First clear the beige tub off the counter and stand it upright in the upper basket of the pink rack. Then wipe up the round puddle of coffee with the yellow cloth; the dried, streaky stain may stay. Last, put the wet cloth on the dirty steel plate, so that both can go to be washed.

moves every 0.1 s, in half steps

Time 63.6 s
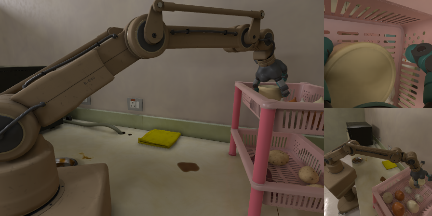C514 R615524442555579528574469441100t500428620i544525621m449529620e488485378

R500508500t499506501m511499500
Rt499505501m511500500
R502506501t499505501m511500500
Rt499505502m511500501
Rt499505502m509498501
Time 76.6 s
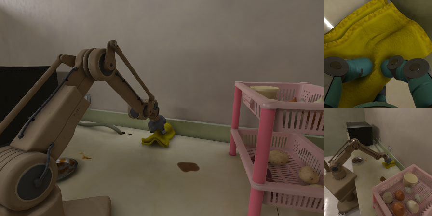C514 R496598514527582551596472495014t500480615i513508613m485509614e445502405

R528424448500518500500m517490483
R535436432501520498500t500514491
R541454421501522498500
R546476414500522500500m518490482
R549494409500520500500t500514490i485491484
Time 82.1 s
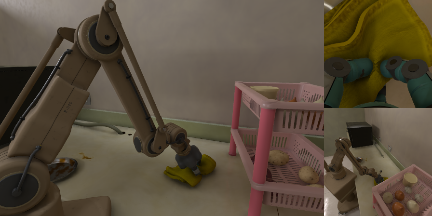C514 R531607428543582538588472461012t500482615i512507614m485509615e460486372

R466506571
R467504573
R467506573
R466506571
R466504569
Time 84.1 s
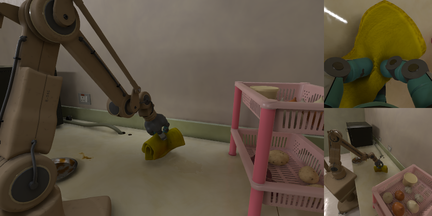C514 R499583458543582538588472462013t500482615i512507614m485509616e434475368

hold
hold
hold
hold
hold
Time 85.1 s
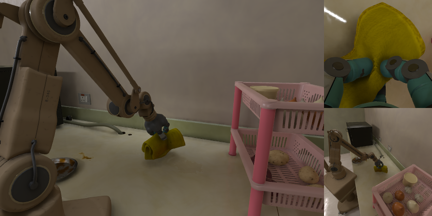C514 R499583458543582538588472462013t500482615i512507614m485509616e434475368

hold
hold
hold
hold
hold
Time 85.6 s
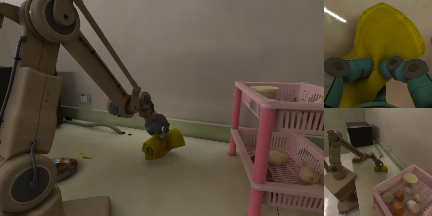C514 R499583458543582538588472462013t500482615i512507614m485509616e434475368

hold
hold
hold
hold
hold
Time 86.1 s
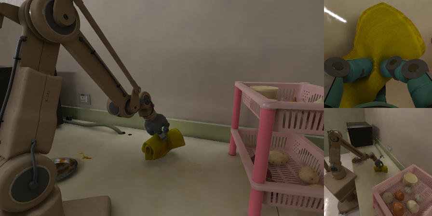C514 R499583458543582538588472462013t500482615i512507614m485509616e434475368

R478498495500494500500
R455498489498486499500
R427496484498478499500
R410496480497474501500
R398496478497470501500
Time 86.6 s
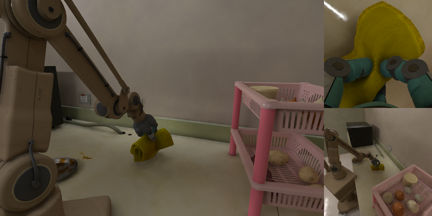C514 R483582454537583543593471477013t500482615i512507614m485509616e428473362

R392496477497466501500
R390496476497466501500t500515489
R390496476497466501500
R390496476497466501500
R390496476497464503500i484491483
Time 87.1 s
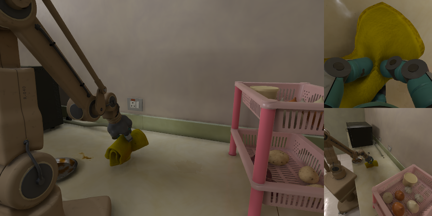C514 R455582448523584550596471505012t500482616i512507614m485509616e420470349

R392496477497464503500m520488479
R391496478497466501500
R389496478497466501500
R389496478496464501500
R390496476496464501500
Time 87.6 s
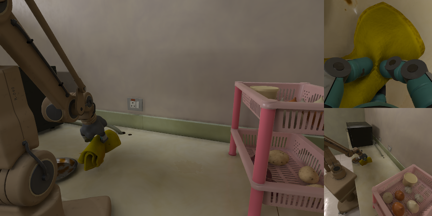C514 R426581442507585552590472534012t500482616i511507613m485509616e417470336

R389496478497466503500
R389496478497466503500
R389494478497464503500t500516488
R390494476497464501500
R392498477497464501500
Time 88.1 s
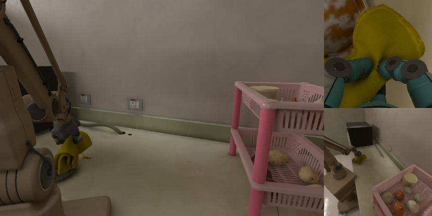C514 R398580436492587549576474559012t500482616i511507613m485509616e420471329

R399510479497464503500
R413524484495466503500
R434542489497476501500
R454558493t500516487
R476568496
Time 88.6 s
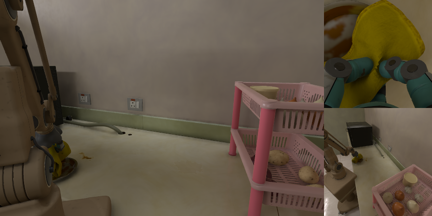C514 R380590433482587546564475573011t500482616i511506613m485509616e417470343

R490572499
R498560499
R500544500
R501524498498496499500
hold
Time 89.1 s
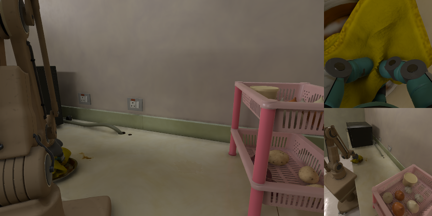C514 R380602432481587545563476574011t500482616i511506613m485509616e408473364

hold
hold
R499498502500500500500t500515488i485492484m520489480
R500496500t500503496i496498495m509495492
R500494500t500482503i517510505m487507503
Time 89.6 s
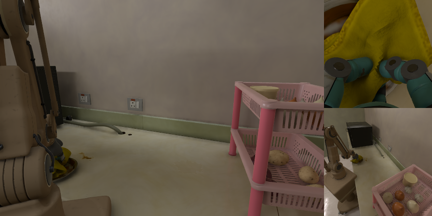C514 R380601432481587545563476574014t500480617i512507614m484509616e409473364

R500494500t500471503i530517506m473516504
R500494500t500472502i533519505m471517502
R500494500t500474500i523514503m477513501
R500492500t500486499i512507500m489506500
R500492500t500496500i504502500m497502500
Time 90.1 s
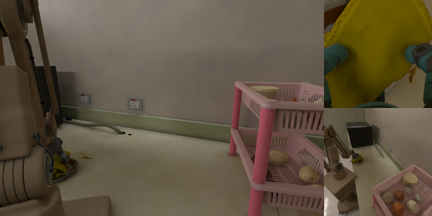C514 R379600433481587545563476574083t500446619i543525620m456525619e410472361

R500494500t500503500
R501492498t500500501i503502500m497502500
R501476496t500495500i506504500m494503500
R502456494t500499500i502501500m498501500
R505442491t500497500i503502500m497502500
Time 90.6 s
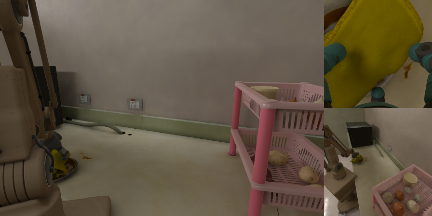C514 R380593432481588544563476574089t500445619i547527620m453527620e414471352

R506436487t500495500i505503500m495503500
R509426480t500491500i508505500m492505500
R511416472t500491500i508505500m492505500
R513412466
R513416466
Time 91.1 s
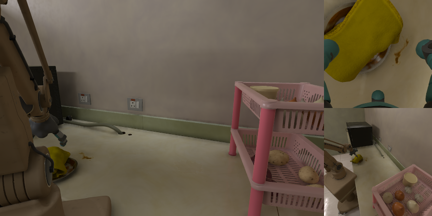C514 R382573425481588544563476574108t500435620i556532620m444532620e427473320

R511434474
R508454482
R504476493
hold
R500498500
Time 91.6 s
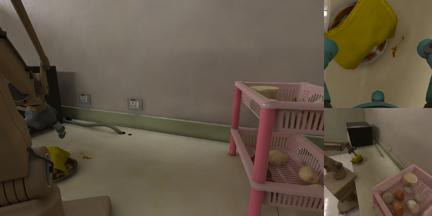C514 R384564422481587545563476574110t500435620i556532620m444533620e433479306

hold
hold
hold
hold
hold
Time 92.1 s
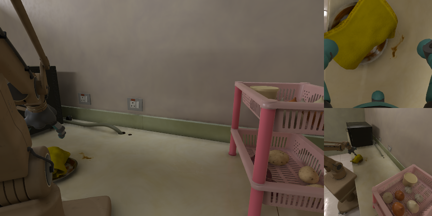C514 R384564422481587545563476574110t500435620i556532620m444533620e433479305

hold
hold
hold
hold
hold
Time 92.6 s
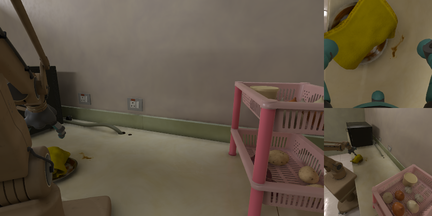C514 R384564422481587545563476574110t500435620i556532620m444533620e433479305

hold
hold
hold
hold
hold
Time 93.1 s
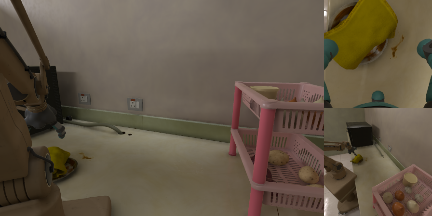C514 R384564422481587545563476574110t500435620i556532620m444533620e433479305

done
